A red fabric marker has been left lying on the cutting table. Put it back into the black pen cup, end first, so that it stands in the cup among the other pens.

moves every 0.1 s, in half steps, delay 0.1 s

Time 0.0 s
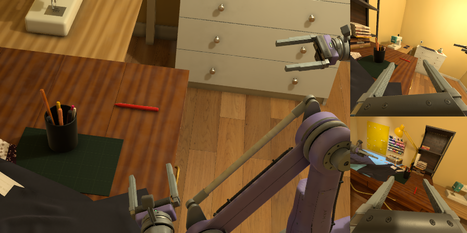C543 R587728561402507482481480596080e656693473 L501748469489507599593464513080e586693443

hold
L495502506497498507500
L488506518491496516500
L480510531485492528500
L474514543480488538500
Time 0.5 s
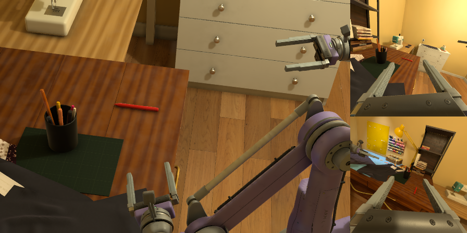C543 R587728561402507482481480596080e656693473 L499749472486510598595473517080e588693444

L470516558473488546500
L468518569468488549500
L467518579467490550500
L471518588465492551500
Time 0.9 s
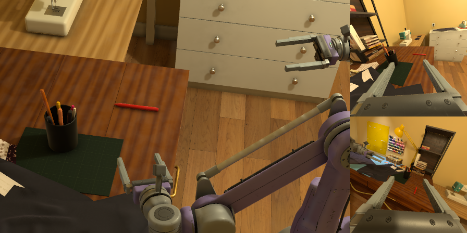C543 R587728561402507482481480596080e656693473 L492753485472523593596511526080e598693445

L476520595463492548500
L484520599463494545500
L495518601463496541500
L502516601463498538500
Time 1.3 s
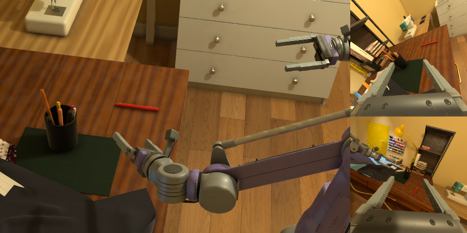C543 R587728561402507482481480596080e656693473 L488757506458535584584550521080e606694439

L510516598462500536500
L516518593462502534500
L521516586465502530500
L523512574470504526500
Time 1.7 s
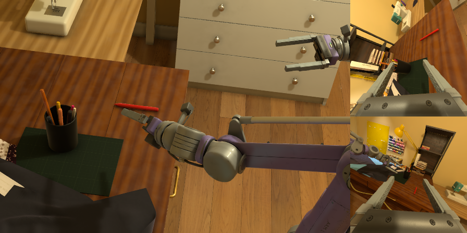C543 R587728561402507482481480596080e656693473 L491761527448545572568574503080e603693430

L524512566472506522500
L525516563469506522500
L526518565466506524500
L527520564463506524500
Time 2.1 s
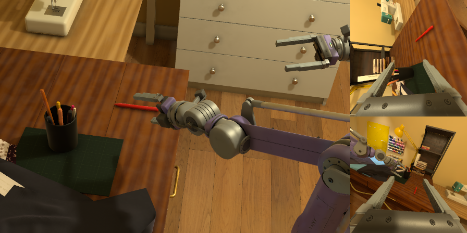C543 R587728561402507482481480596080e656693473 L496764542442551563553583482080e595692430

L529522565457508525500
L530526567451512527500
L528530568446514528500
L526534565445516526462
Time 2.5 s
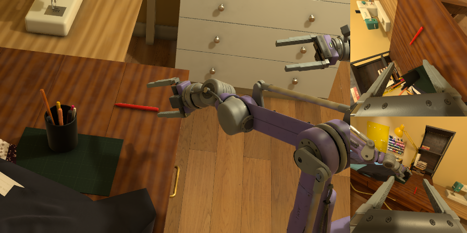C543 R587728561402507482481480596080e656693473 L503770557435558549534580451080e586692439

L522536560446516523500
L518540553444518522500
L511544551444518517500
L506546547444520517500
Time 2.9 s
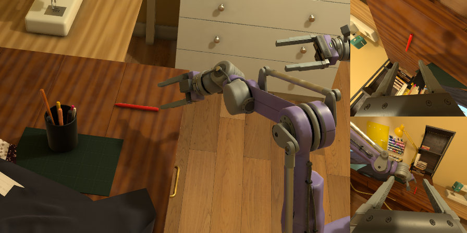C543 R587728561402507482481480596080e656693473 L507778570429563532513556418049e579696457

L501550543445520516500
L496554537444520515500
L492552530449518511500
L490548524457516508500
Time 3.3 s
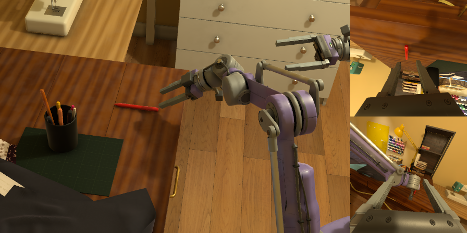C543 R587728561402507482481480596080e656693473 L507789579425565516495518402042e575705476

L489540520471510503500
L491530516487504502500
L494516509
L498506504
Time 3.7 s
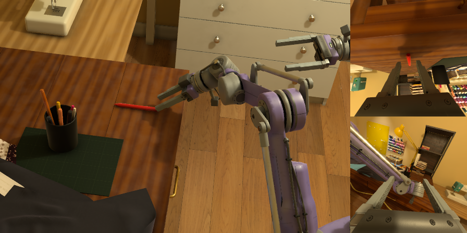C543 R587728561402507482481480596080e656693473 L505797583424564509488500401042e573713487

hold
hold
L490514500
L482528498500500500486
L483526497
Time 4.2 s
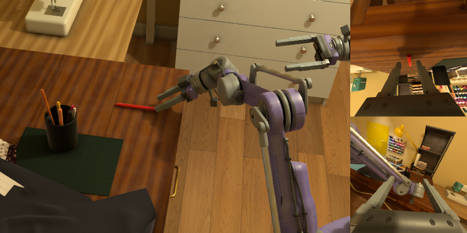C543 R587728561402507482481480596080e656693473 L504799583424564509488500401042e573714488

L490516500
L496508501
hold
hold
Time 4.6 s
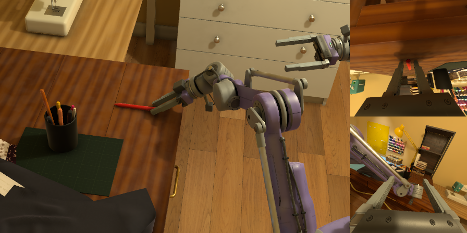C543 R587728561402507482481480596080e656693473 L501803583424564509488500401028e572715489

L500500500500500497481
hold
L500500500500500500500
L500500500500500500496
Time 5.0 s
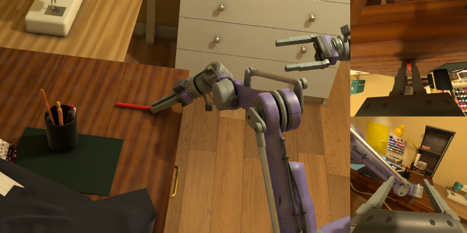C543 R587728561402507482481480596080e656693473 L501803583425565509488500401012e571715489

L500500500500500500500
L500500500500500500496
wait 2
L500480500
L499456498504498499500
L499432498516492499500
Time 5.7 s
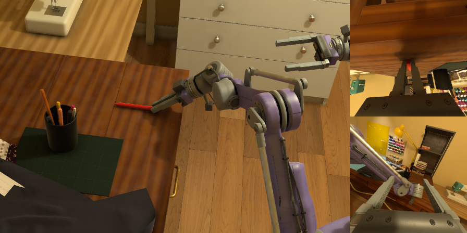C543 R587728561402507482481480596080e656693473 L501801583425565509488500401012e572715488

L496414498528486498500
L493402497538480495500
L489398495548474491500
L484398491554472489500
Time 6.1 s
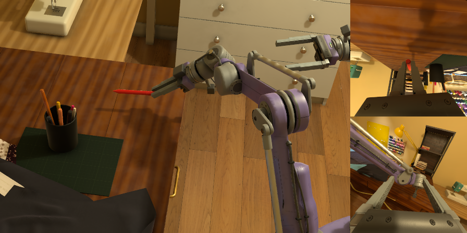C543 R587728561402507482481480596080e656693473 L501783582425565514499519402012e573708480

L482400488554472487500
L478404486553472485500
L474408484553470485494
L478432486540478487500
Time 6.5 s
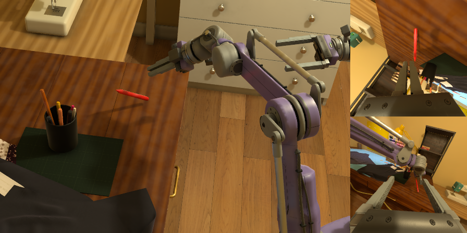C543 R587728561402507482481480596080e656693473 L497761580428565524523555419006e575701468

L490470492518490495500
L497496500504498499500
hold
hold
